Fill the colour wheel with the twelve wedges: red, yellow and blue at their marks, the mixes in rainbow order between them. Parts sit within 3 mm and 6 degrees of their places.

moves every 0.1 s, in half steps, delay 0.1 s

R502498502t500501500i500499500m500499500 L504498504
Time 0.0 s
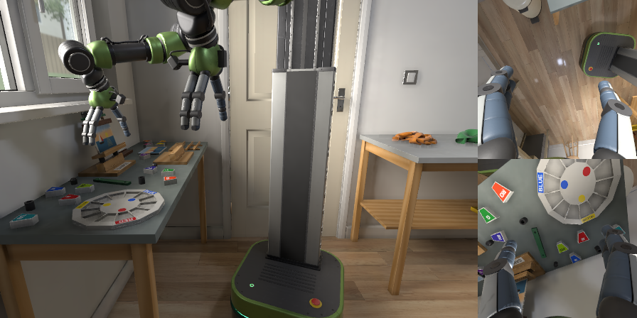C515 R399535453500600500463500407126t500425646i512574647m488574647e461457485 L484515390500600500537500593126t500575645i512426647m488426647e542431425

R506500502t500509500i500491500m500491500 L508500504
R514502502500498502500t500512500i500488500m500488500 L512506502
R536508503498494504500t500511500i500489500m500489500 L530526501
R566518506496490506500t500510499i500490499m500490499 L552554502
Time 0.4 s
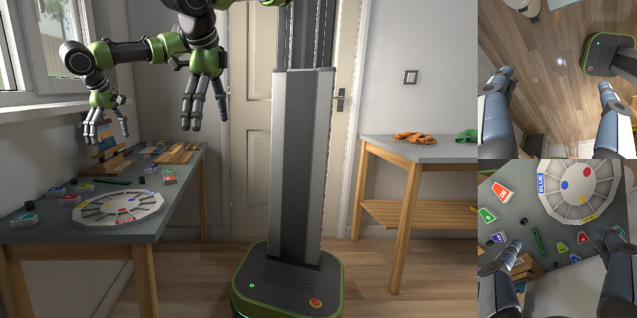C515 R400536453500600500464500407112t500435646i512564647m488564647e461457485 L485516390500600500537500593126t500575645i512426647m488426647e543431425

R602524511494486506500t500511500i500489500m500489500 L580584506498498500500
R633526520492480508500t500511500i500489500m500489500 L604606509
R653520531490476510500t500512500i500488500m500488500 L623618516496498500500
R661512541488474510500t500511500i500489500m500489500 L631620522
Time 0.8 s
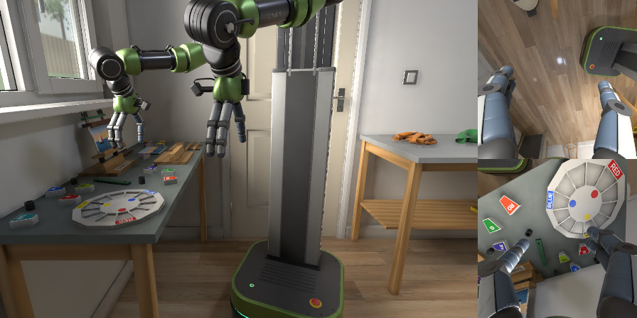C515 R417540455496600496473495404087t500447646i512551647m488551647e477465493 L498531391501600500536500593126t500575645i512426647m488426647e551440427

R664502549490470508500t500504500i500497500m500497500 L635616532
R664496553490466506500t500512499i500491499m500491499 L637612542
R662494549494458504500t500502500i500498500m500498500 L638608552498500500500
R661496541496450500500t500511498i500491499m500491499 L640602560
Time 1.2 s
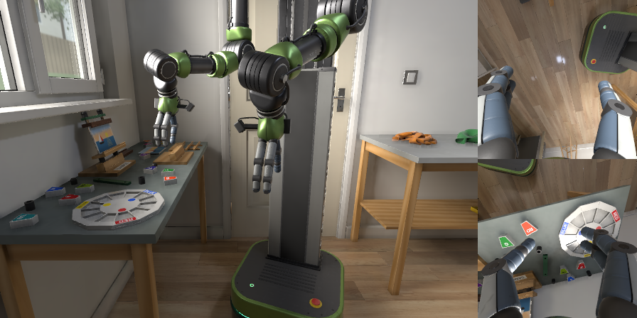C515 R446541462491599489491489401067t500458645i512542646m488542646e501470514 L522551396500600499536501593126t500575645i512426647m488426647e566454435

R649498533498446498500t500497500i500501500m500501500 L640594570
R629496530500448498500 L640586578
R593494523500460498500 L639578588498502500500
R557494516500474498500 L637570596
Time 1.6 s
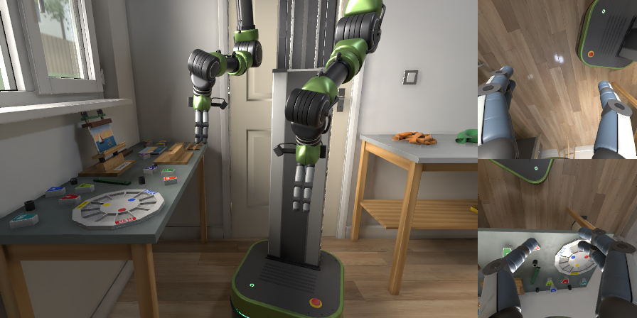C515 R468540467494599487518488402064t500459645i512540646m488540646e510467535 L543566406500600498536502593126t500575645i512426647m488426647e583465448

R528496509500486498500 L633562606500502498500
L632554614500502498500
L628544622500504498500
L624534630500504500500
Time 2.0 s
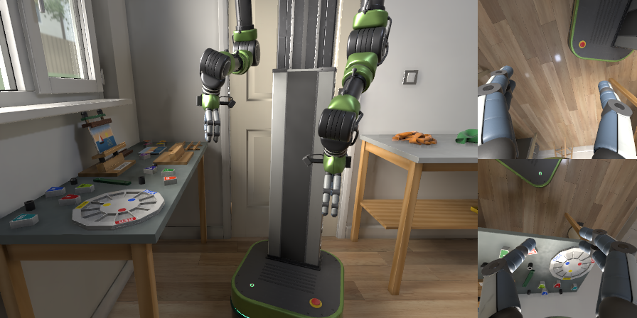C515 R476539469497599486530488405068t500457645i512541646m488541646e509466541 L569579426500600498537502593126t500575645i512426647m488426647e598470466

L618522636502504500500
L610514643502504500500
L596504635502506500500
L580498622
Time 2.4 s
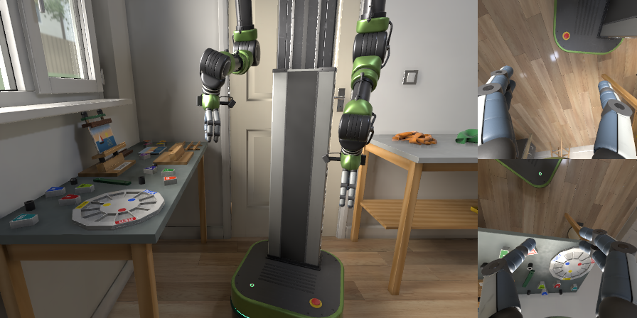C515 R476539469497599486530488405068t500457645i512541646m488541646e509466541 L587583446500600499539501592126t500575645i512426647m488426647e611469487

L557494590502504500500
L536494559
L517496529
hold
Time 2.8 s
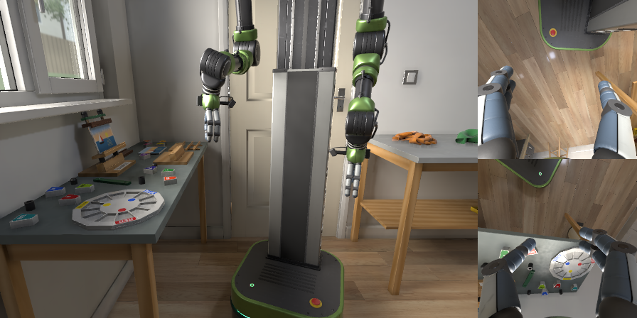C515 R476539470497599486530488405068t500457645i512541646m488541646e509466541 L599582465500600500542500591126t500575645i512426647m488426647e616464502

hold
hold
hold
B501500499
B504497493
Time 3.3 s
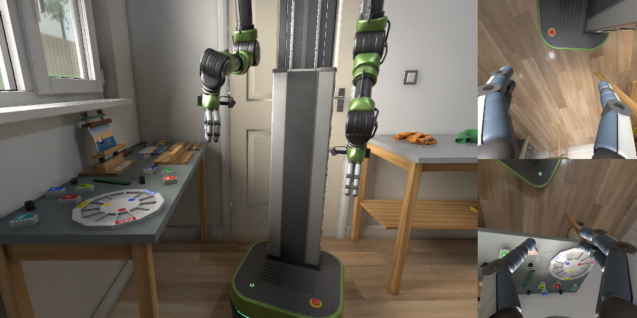C515 R476539470497599486530488405068t500457645i512541646m488541646e509466541 L599582465500600500542500591126t500575645i512426647m488426647e617464504

B510493481
B516488468
B522483457
B528478447
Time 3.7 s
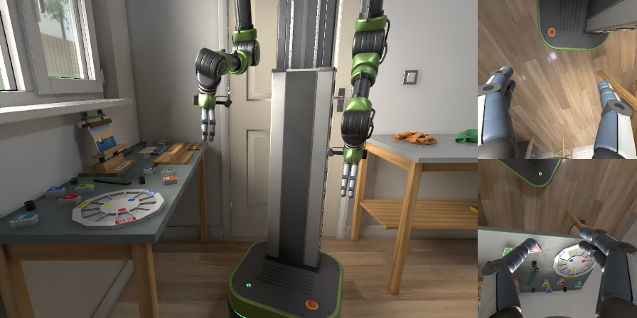C515 R471539472496599486525488404068t500457645i512542646m488542646e507466541 L594582461499600500546501589126t500575645i512426647m488426647e613464498

B532474438
B535472432
B537470427
B538469424
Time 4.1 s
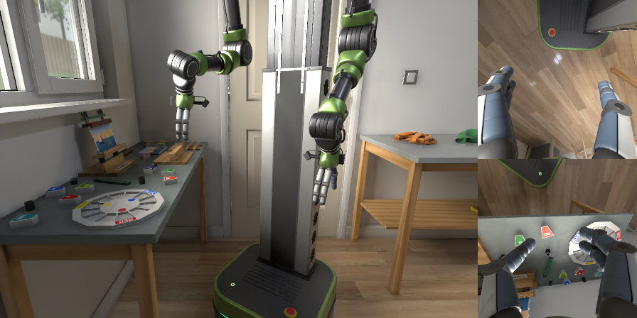C515 R452539479494599487510488401068t500457645i512542646m488542646e498466542 L572582449500600500560500580126t500575645i512426647m488426647e594464480

L500500502 B538469424
B537470426
B535471430
R502500502 B532474436
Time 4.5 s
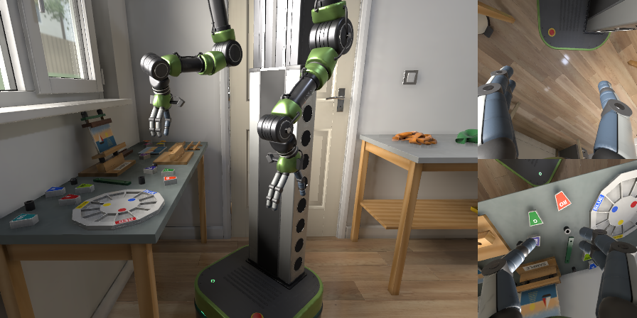C515 R425539496491599489485488402068t500457645i512542646m488542646e487466545 L534582437500600500578500563126t500575645i512426647m488426647e567464463

B528477444
B523482454
B518486465
B512491477
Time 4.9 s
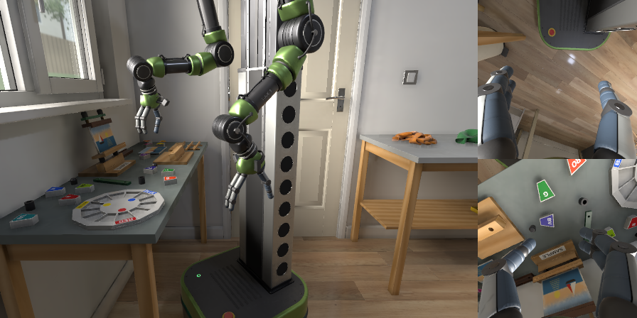C515 R411540511490599491469488406068t500457645i512542646m488542646e480465550 L509582435500600500587500549126t500575645i512426647m488426647e544464455

B506496489
hold
hold
hold
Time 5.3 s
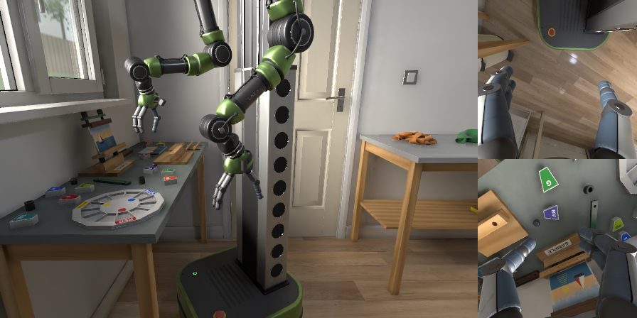C515 R407540517489599491464488408068t500457645i512542646m488542646e478465551 L500582436500600500590500544126t500575645i512426647m488426647e538464454

hold
hold
hold
R500508500e500508500 L500506500e500508500
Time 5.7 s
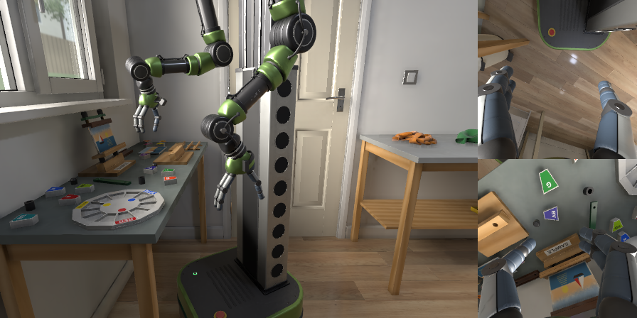C515 R408539516489599491464488408068t500457645i512542646m488542646e478466551 L501582435500600500590500544126t500575645i512426647m488426647e538464454

R502522500e500522500 L502522500e500522500
R502540500e500538500 L502540500e498538500
R500554500e498548498 L500556500e494550496
R500560500e498552498 L500562500e492554496
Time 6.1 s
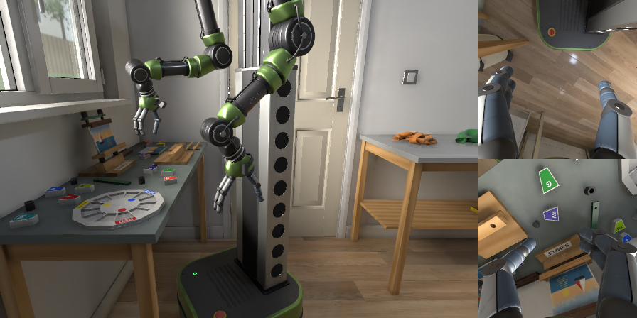C515 R408543517489599491464488408068t500457645i512542646m488542646e478469551 L501585435500600500590500544126t500575645i512426647m488426647e538467454

R500558500e498552500 L500558500e496554498
R500554500e500552500 L500554500e498552500
R500548500e500552500 L500548500e502550500
R500538500e502550502 L500538500e508548504
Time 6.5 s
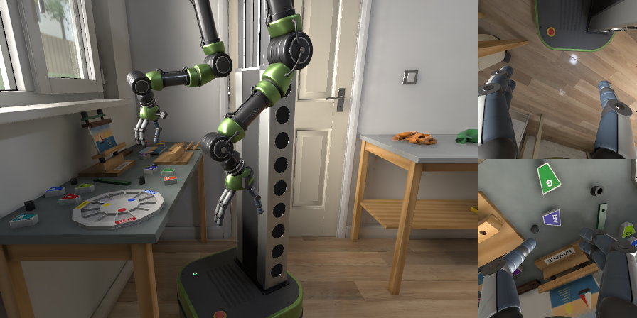C515 R407552516489599491464488408068t500457645i512542646m488542646e478478551 L501595435500600500590500544126t500575645i512426647m488426647e537476453

Re502534502 Le510532504
hold
hold
hold
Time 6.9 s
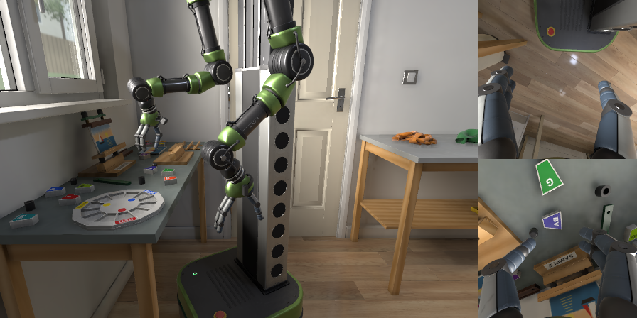C515 R407558516489599491464488408068t500457645i512542646m488542646e478484551 L501600435500600500590500544126t500575645i512426647m488426647e539482454

hold
R500500500500500498500
R500502500502500496500
R500512500506500492500
R500524500508498490500
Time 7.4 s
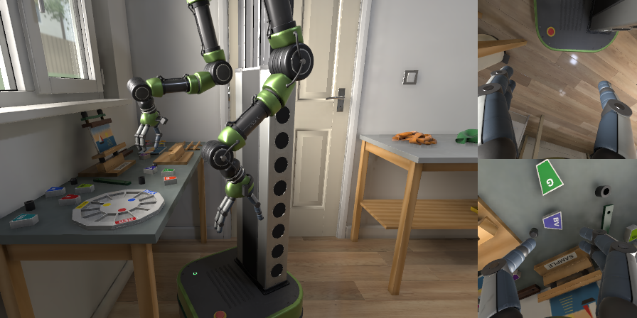C515 R407558516490599492464488408068t500457645i512542646m488542646e478484551 L501600435500600500590500544126t500575645i512426647m488426647e538482454

R500538498510498488500
R500548498510498488500
R500554500
R500554500504500494500
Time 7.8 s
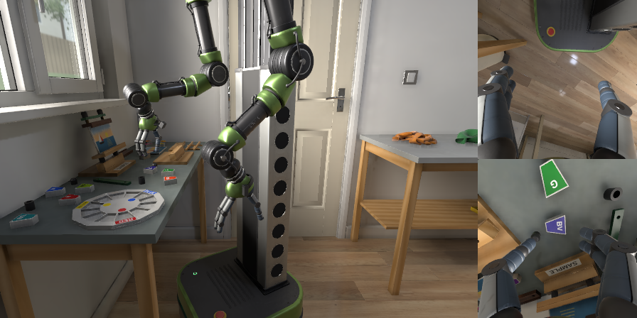C515 R408563517496600496464495407068t500457645i512542646m488542646e473486548 L501600435500600500590500544126t500575645i512426647m488426647e538482454

R500546500
R500534500
hold
R500508500
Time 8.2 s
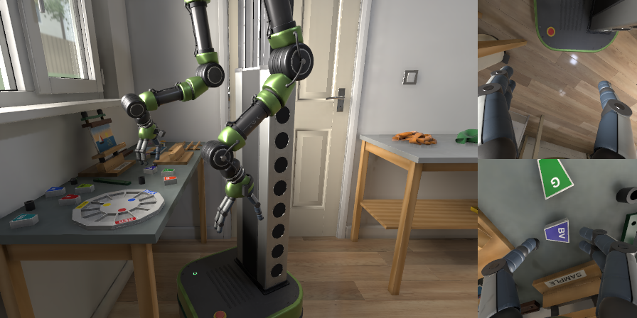C515 R408572516499600499464498407068t500457645i512542646m488542646e469487545 L501600435500600500590500544126t500575645i512426647m488426647e538482454

hold
hold
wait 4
R500508502t500505500i500495500m500495500
R500516502
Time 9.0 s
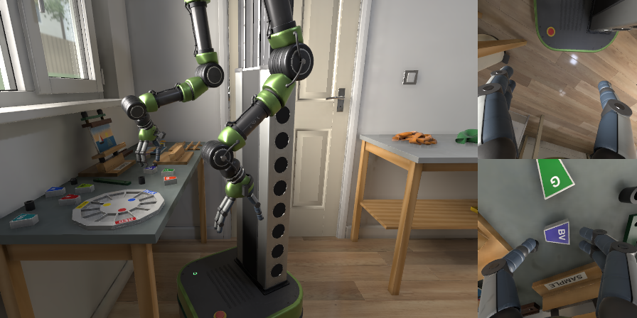C515 R408573516499600498464498407068t500457645i512542646m488542646e469487545 L501600435500600500590500544126t500575645i512426647m488426647e538482454

R498528502t500505500i500495500m500495500
R498532500t500505500i500495500m500495500
R500530500t500505500i500495500m500495500
R500522500t500505500i500495500m500495500
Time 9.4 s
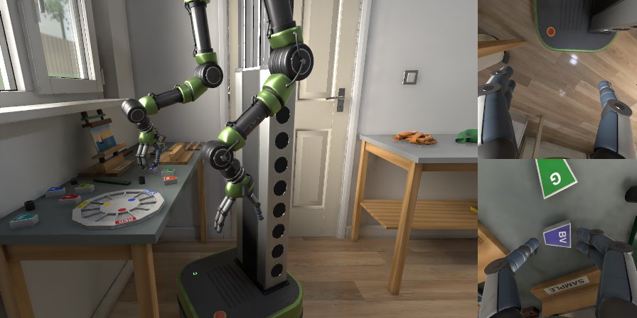C515 R407577517499600498464498407057t500462645i512536646m488536646e468487544 L501600435500600500590500544126t500575645i512426647m488426647e538482454

R500512500t500505500i500495500m500495500
R500506500t500505500i500495500m500495500
Rt500505500i500495500m500495500
Rt500505500i500495500m500495500
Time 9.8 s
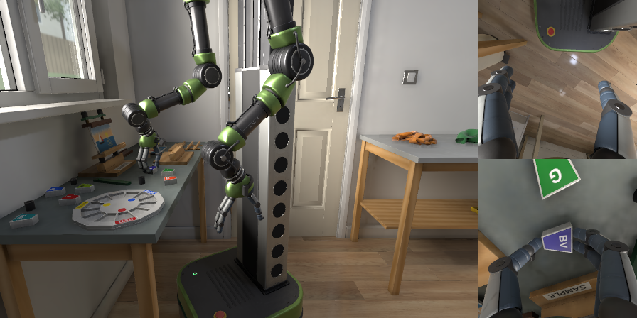C515 R407580517499600498464498407046t500468645i512531646m488531646e467487544 L501600435500600500590500544126t500575645i512426647m488426647e538482454

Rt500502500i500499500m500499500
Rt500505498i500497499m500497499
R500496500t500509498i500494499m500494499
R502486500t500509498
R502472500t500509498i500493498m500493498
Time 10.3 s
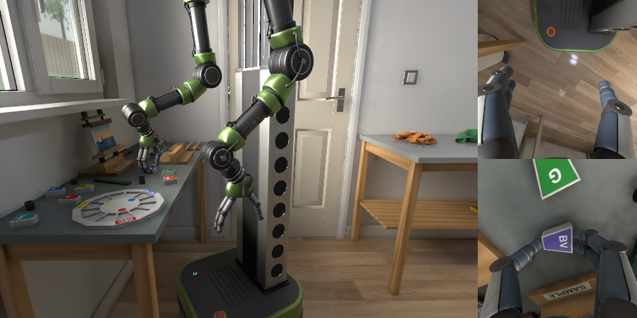C515 R407580517499600498464498407042t500470645i512530647m488530647e467487544 L501600435500600500590500544126t500575645i512426647m488426647e538482454

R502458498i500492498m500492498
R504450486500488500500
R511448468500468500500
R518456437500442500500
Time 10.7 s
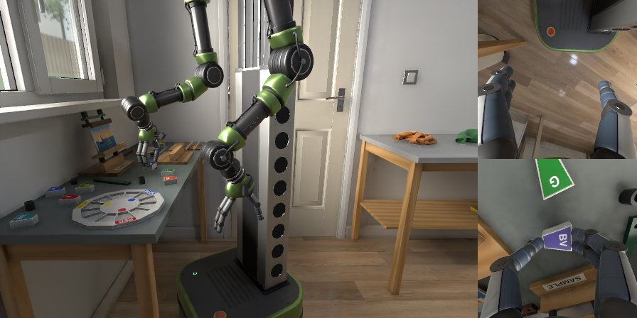C515 R408573515499600498467498405035t500474644i512526646m488526646e469487545 L501600435500600500590500544126t500575645i512426647m488426647e538482454

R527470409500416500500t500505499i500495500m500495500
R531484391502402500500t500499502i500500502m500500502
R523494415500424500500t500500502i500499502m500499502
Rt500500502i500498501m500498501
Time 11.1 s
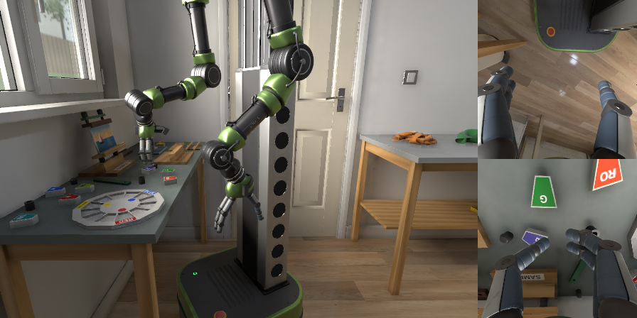C515 R412568500499600499515499401026t500479644i512522646m488522646e465487549 L501600435500600500590500544126t500575645i512426647m488426647e538482454

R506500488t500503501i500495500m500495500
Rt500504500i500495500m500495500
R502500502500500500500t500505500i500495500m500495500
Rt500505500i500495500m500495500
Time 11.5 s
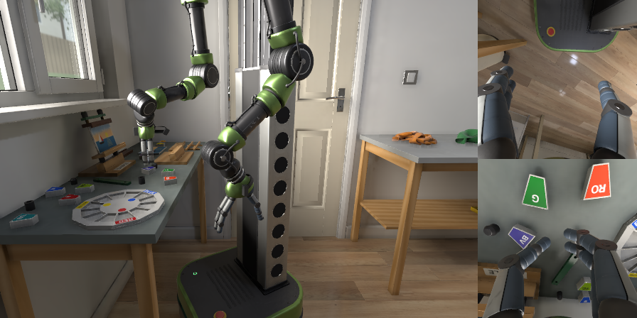C515 R413568497500600499526499403019t500481645i512518647m488518647e463487549 L501600435500600500590500544126t500575645i512426647m488426647e538482454

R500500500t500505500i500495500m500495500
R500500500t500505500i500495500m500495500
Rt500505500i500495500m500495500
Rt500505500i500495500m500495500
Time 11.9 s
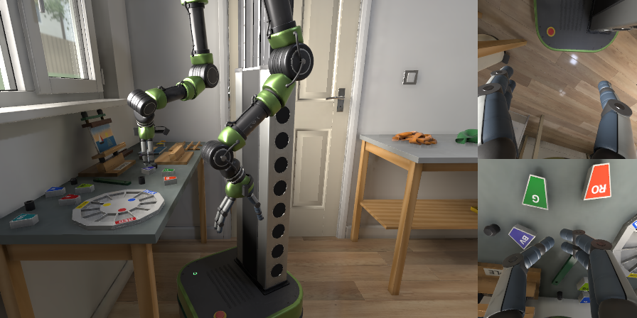C515 R413568497500600499526499403008t500487645i512512647m488512647e463487549 L501600435500600500590500544126t500575645i512426647m488426647e538482454

Rt500505500i500495500m500495500
Rt500500501i500501500m500501500
Rt500488500i500511500m500511500
Rt500479500i500519500m500519500
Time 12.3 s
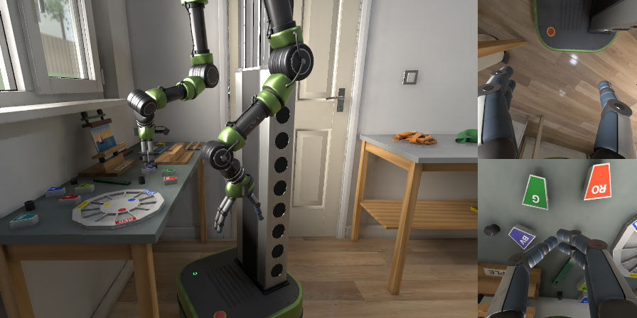C515 R413568497500600499526499403001t500491646i512509647m488509647e463487549 L501600435500600500590500544126t500575645i512426647m488426647e538482454

Rt500475500i500524500m500524500
R500500502500502500500t500475500i500523500m500523500
R496498512500514500500i500518500m500518500
R491498526500532500500
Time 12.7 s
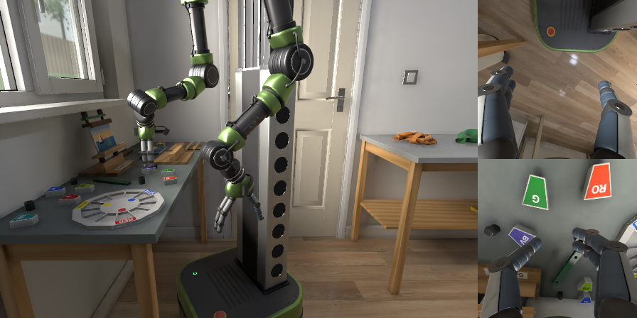C515 R413568497500600499525499403054t500463646i512534647m488534647e463487549 L501600435500600500590500544126t500575645i512426647m488426647e538482454

R481498547500558500500
R476500565498582500500
R472504575498594500500
R472510575500594500500
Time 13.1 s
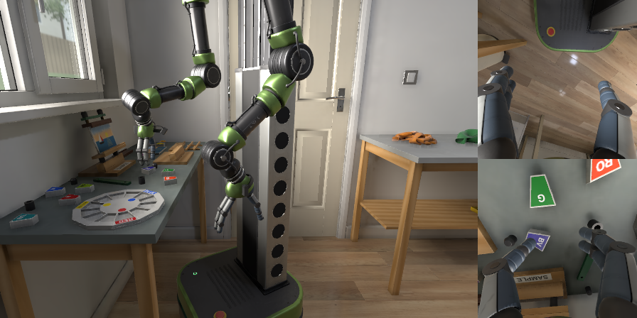C515 R410568505499600498489498401067t500457646i512541647m488541647e465487548 L501600435500600500590500544126t500575645i512426647m488426647e538482454

R478516561500576500500
R483522541500552500500
R491524522500528500500
R496520510
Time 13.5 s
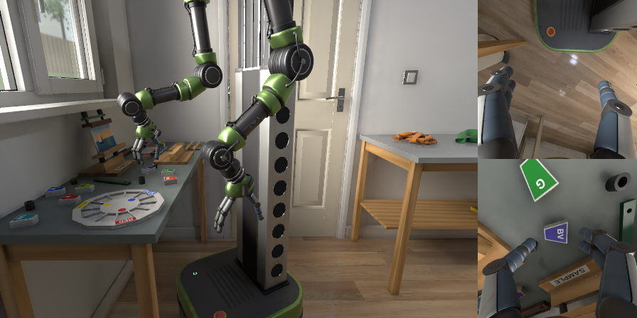C515 R406571515499600498448498414068t500457646i512541647m488541647e467487544 L501600435500600500590500544126t500575645i512426647m488426647e538482454

hold
R500506500
R500502500
hold
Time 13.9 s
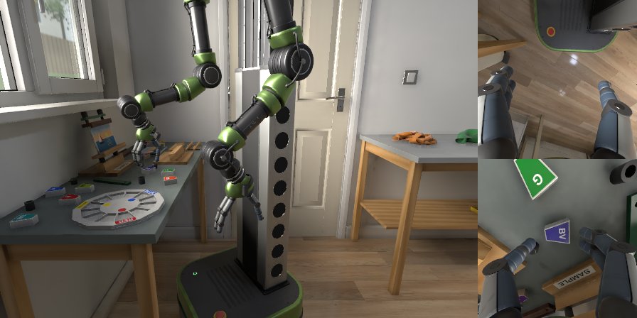C515 R405573516499600498446498416068t500457646i512541647m488541647e467487543 L501600435500600500590500544126t500575645i512426647m488426647e538482454

hold
R500508500t500505500i500495500m500495500
R500516500500502500500
R500528498i500495500m500495500
R500534498t500505500i500495500m500495500
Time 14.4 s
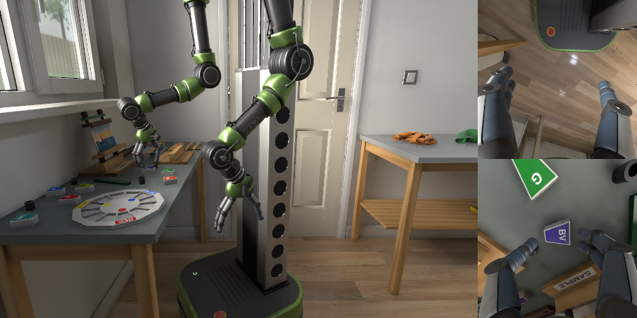C515 R405574516499600498446498416062t500460646i512538647m488539647e466488542 L501600435500600500590500544126t500575645i512426647m488426647e538482454

R500532500t500505500i500495500m500495500
R500522500t500505500i500495500m500495500
R500512500t500505500i500495500m500495500
Rt500506500i500495500m500495500
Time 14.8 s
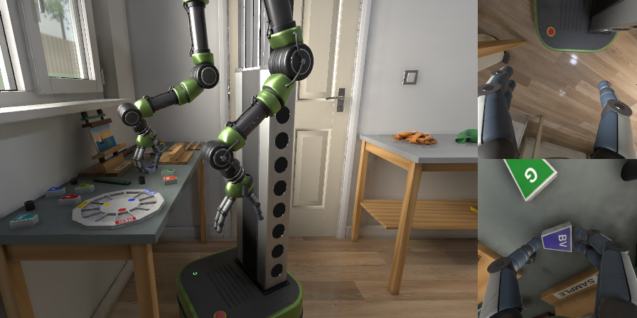C515 R405580515499600498445498416051t500465646i512533647m488533647e464488541 L501600435500600500590500544126t500575645i512426647m488426647e538482454

Rt500506500i500494500m500494500
Rt500503500i500494500m500494500
Rt500503499i500498499m500498499
Rt500507498i500496499m500496499
R502496502t500511497i500494498m500494498
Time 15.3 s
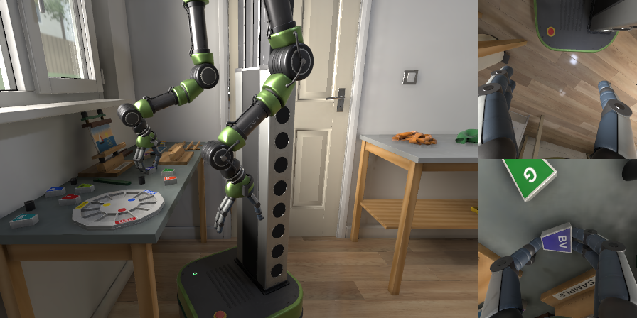C515 R405580515499600498445498416043t500469646i512529647m488529647e464488541 L501600435500600500590500544126t500575645i512426647m488426647e538482454

R500486500i500493498m500493498
R500472500i500492498m500492498
R500458498500498500500
R506450488502488500500
